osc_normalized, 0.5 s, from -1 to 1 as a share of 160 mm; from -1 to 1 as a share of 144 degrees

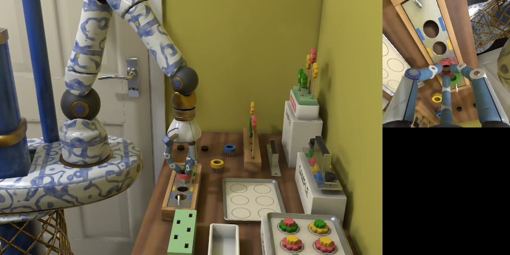R 334 -163 78, -1 1 -100, -37 93 1, 19, tips 0 -18 146, 15 8 146, -15 9 146. Base. Camera 155 -1160 608, 18 91 -38, 98 -20 0

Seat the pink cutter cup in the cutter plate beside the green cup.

[-0.001, 0.002, -0.082, 0.000, 0.000, 0.000, 0.73, 0.000, 0.008, 0.001, 0.000, 0.000, 0.000, 0.000, 0.000, 0.000, 0.000, 0.000, 0.000]
